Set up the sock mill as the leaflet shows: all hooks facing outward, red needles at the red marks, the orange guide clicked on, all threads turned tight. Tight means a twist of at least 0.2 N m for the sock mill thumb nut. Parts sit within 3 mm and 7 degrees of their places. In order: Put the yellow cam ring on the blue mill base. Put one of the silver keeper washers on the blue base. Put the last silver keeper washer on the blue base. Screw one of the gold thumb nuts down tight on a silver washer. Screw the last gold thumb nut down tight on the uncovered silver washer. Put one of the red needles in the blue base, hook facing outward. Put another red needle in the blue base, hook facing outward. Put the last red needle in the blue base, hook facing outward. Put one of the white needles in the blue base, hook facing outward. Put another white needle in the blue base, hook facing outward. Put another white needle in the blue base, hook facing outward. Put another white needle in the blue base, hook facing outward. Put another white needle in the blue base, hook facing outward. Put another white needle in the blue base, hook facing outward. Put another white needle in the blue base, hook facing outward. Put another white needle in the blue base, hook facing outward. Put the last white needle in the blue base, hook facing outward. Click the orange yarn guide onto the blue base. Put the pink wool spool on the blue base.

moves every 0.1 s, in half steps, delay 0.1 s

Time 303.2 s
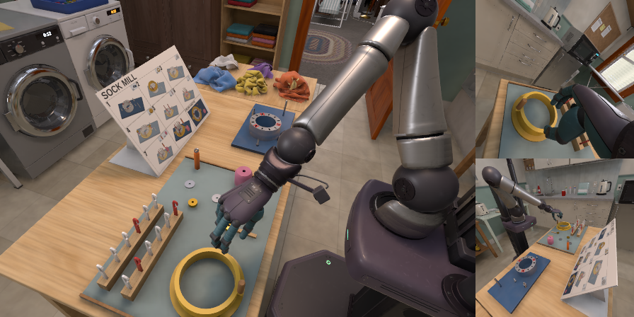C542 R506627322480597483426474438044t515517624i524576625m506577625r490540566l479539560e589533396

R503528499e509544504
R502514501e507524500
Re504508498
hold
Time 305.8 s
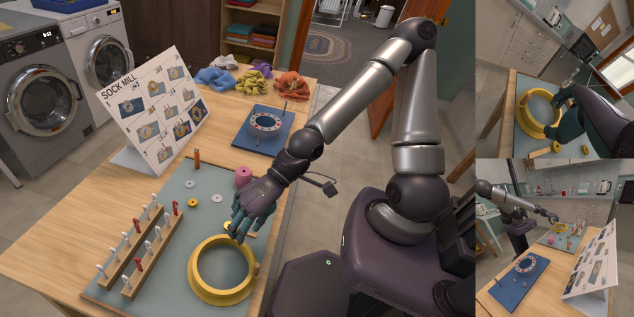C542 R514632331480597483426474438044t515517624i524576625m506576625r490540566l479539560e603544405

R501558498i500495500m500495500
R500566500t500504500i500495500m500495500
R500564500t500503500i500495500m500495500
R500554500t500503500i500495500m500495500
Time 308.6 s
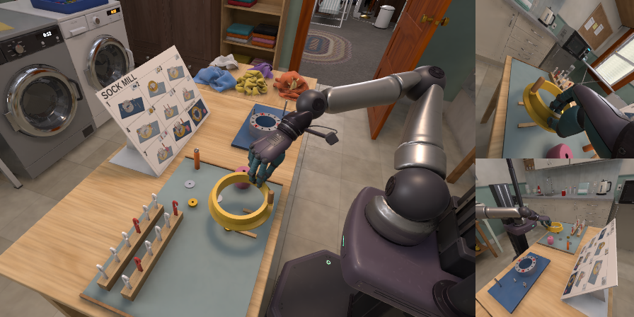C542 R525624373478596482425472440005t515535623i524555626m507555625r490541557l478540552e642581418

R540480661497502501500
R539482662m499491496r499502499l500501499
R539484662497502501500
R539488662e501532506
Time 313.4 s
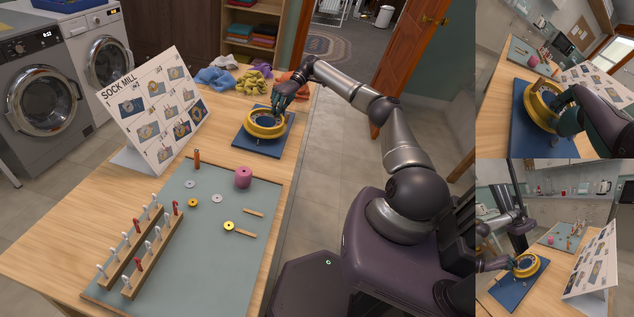C542 R549637469472592474431462438006t516534624i524555626m507554625r489543556l478542551e626605427

R498498496
Re500510500
hold
hold
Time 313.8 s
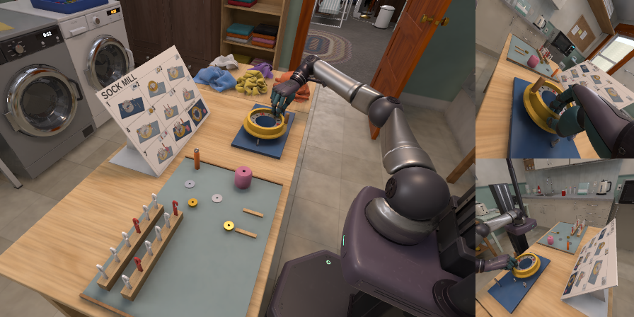C542 R549637469472592475431462438006t516534624i524555626m507554625r489543556l478542551e626605427

hold
Rt500501500i500503500m501504500l501500500
Rt500501500
Rt500501500i499504501
R499498497i499506501m501504499
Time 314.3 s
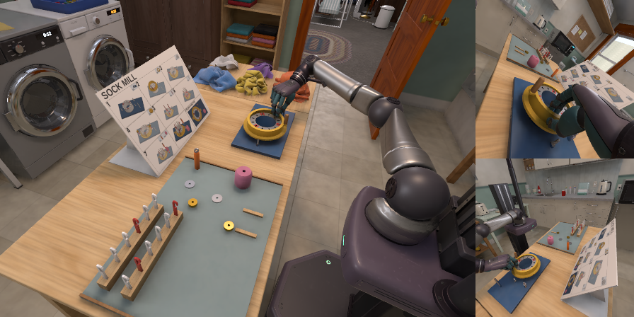C542 R549637469472592475431462438010t516533624i524558626m508557625r489543556l478542551e626605427

Rt500502499i500506501
Ri501505501m501504500
Ri502506501m501505501
Rt500502500i502506501m501505501
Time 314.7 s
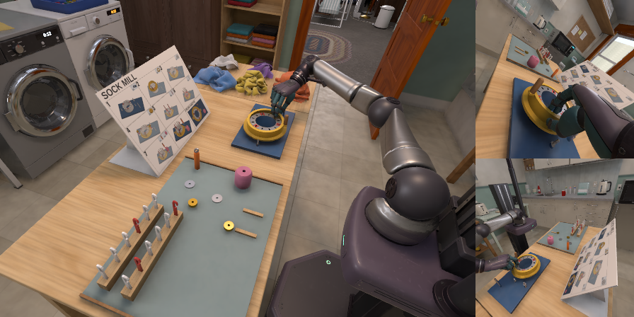C542 R549637469472592474431462438016t516532624i524564627m509561625r489543556l478542551e626605427

Rt500501500m501505501
Ri501505501m500505501
Ri501505500m500505500
Rt500501500m500505500
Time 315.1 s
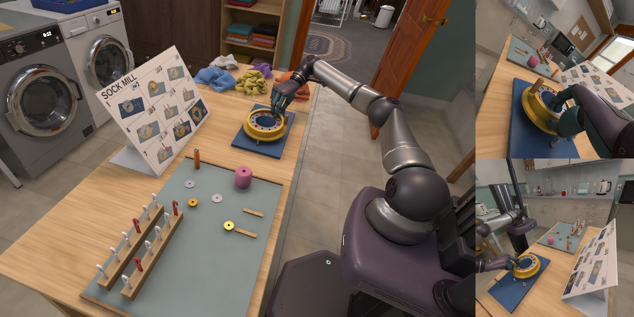C542 R549637469471592474431462438022t516532624i526570628m510567626r489543556l478542551e626605427

Ri501503500m501505500
Rt500501500i501505500m501506501
R499504497t500501500i501505500m501506501
R499514497i500504500m501506501
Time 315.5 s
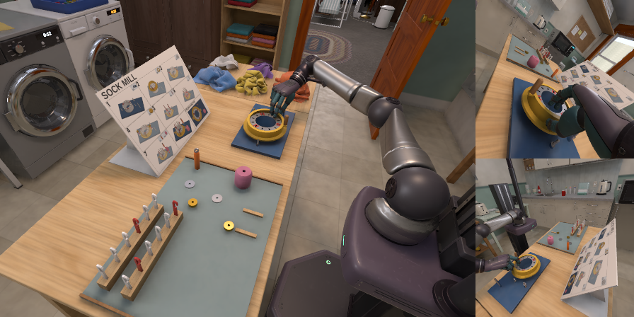C542 R549637469472592474431462438028t516531625i527575628m510573626r489543556l478542551e626605427

R499524497t500501500i501505500m501505500
R502530497t500501500i501505500m501505500
R502530497m501505499
R501528498i501504499m501505499
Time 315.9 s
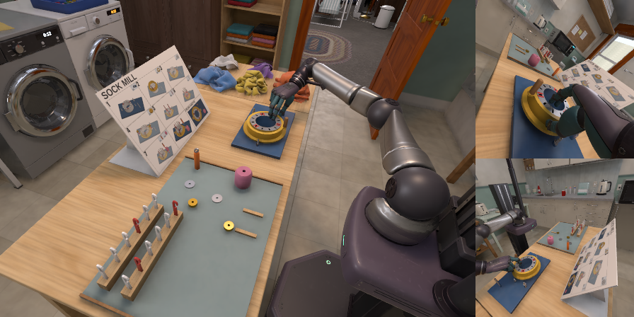C542 R549641469472592474431462438037t516529625i528582628m511581627r489543556l478542551e626608427

R503522499t500501499i500504499m500505499
R506514502i500504499m500506500
R508492503i501506499m501506500
R506464502i500506499m499506499e500488500
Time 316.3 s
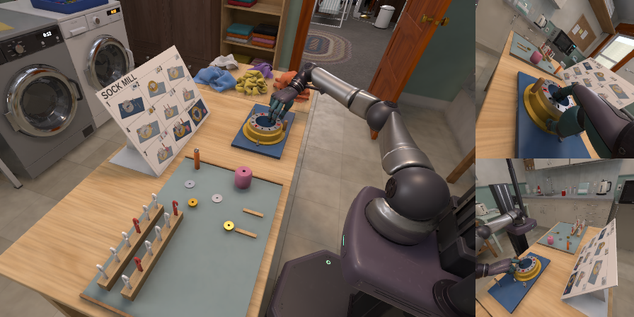C542 R549645469472592474431462438042t516530624i529586627m512588626r489543556l478542551e626609427

R501436498504502498500i497505499m497505499e504472501
R499418494506506495500i497503499e514458497
R496414488511510488500i497502499m497501500e524442493
R492422480515516481500t500500501i497501500m497500501e531434490
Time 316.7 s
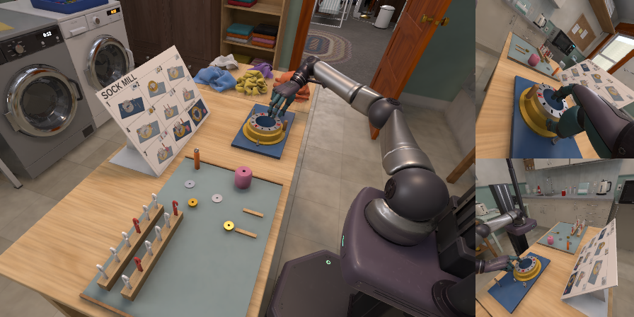C542 R550636469472593476430463439047t516530624i527592626m510593625r489543556l478542551e627605427

R486436471519520476500i497501500m497500501e537436484
R480446462520522475500i496500500m497500500
R476454454518522474500m497500500
R470466445518522474500
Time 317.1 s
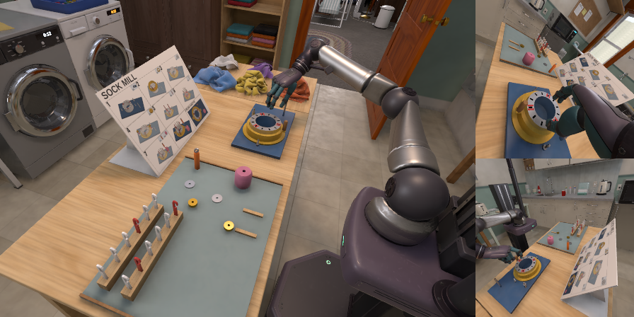C542 R548625466483598488420479444048t516530625i523593626m506593626r489543556l478542551e633594425

R467476441517520475500
R469486443512516482500
R477492455508510488500
R486496474
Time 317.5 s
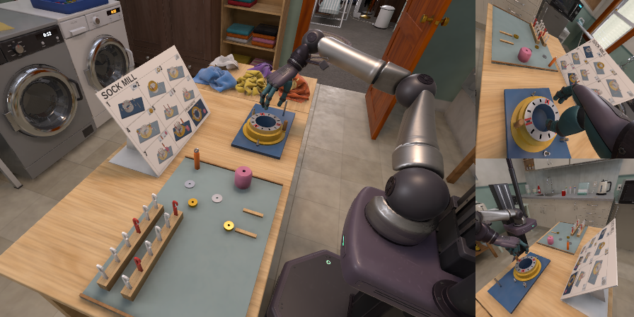C542 R542620456498600499411498454048t516530625i521593626m504593626r489543556l478542551e636580420

hold
R499498494
R501498496500500500500
hold
hold
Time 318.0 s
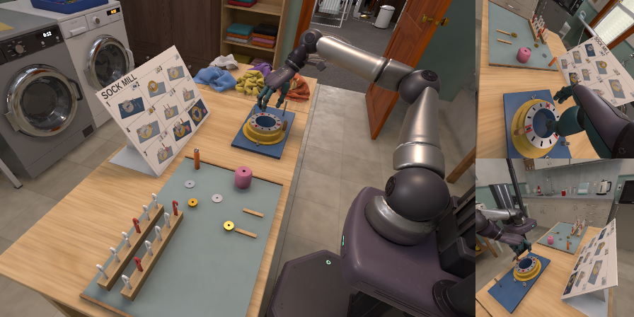C542 R541620454500600500411500455048t516530625i521593626m504593626r489543556l478542551e636579420

Rt500495501i499502500m500494499
Rt499483502i497506500m500477491r500499501
Rt499469500i495509499m501456470r500498503l500499501
Rt500465497i495507499m502458455r500499505l501498505
Rt501473496i497506498m502475459r500499506l501497506
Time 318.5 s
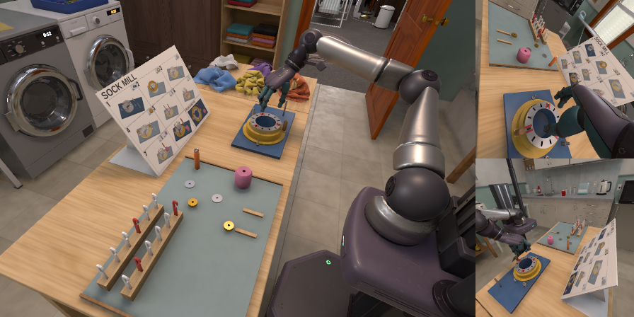C542 R541620454500600500411500455055t515509627i517601625m505558607r490542557l478542552e636579420

Rt500484497l501498506
Ri500503499l500499504
Rr500500502l500500502
Rr500500502l500500502
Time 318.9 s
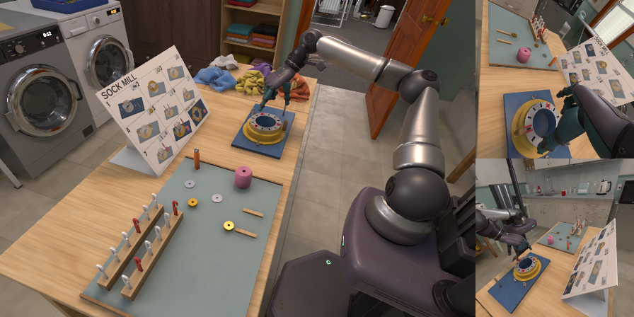C542 R541620454500600500411500455072t515488623i516606623m506544575r490541563l478539559e636579420

hold
Rr500500502
Rr500499501
hold
Rr500499501
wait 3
R490498479t500509502i499484502
R476498457t500512501i499482498e501496498
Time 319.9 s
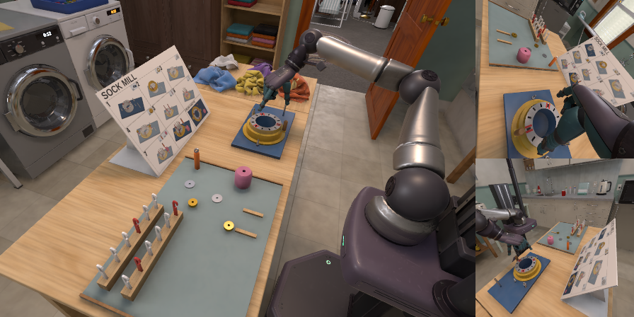C542 R541620453500600500411500455069t515489623i515603624m506544575r490540566l478539560e636579420

R460498424500504500500t500514501i499484496e503488495
R445498400500506500500t500511497i500487485e500480493
R438500382500510500500t500510492i501489485e497470491
R433502374500512500500t501513483i502491488
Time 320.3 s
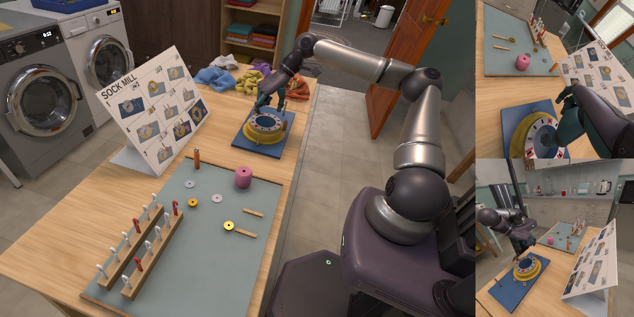C542 R532620439500600500409500458040t515506622i515579612m506544575r490540566l478539560e636576419

R432508373500512500500t501510485i501497495
R431512371499512502500t500507493i500501500
R431516371499514502500t499502500i500496499m500500499r500500499l501500499e462450488
R433520372499514502500t500502498i500499500r501500500l501500500e450448488
